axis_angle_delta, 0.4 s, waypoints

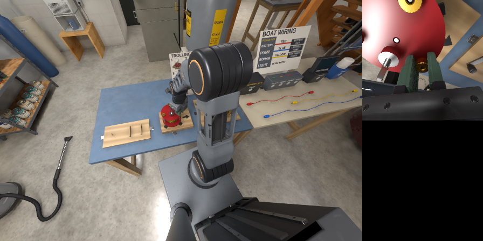R 406 -9 952, 0 0 -100, 49 -87 0, 18. Base. Head -22 58. Camera 4 140 1536, 49 -20 -85, -37 -93 0

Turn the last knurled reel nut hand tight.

position: 0.1 0.1 0.0; rotation: -0.01 -0.04 -1.00 11.4; gripper: 3.3
base: 0.0 0.0 0.0
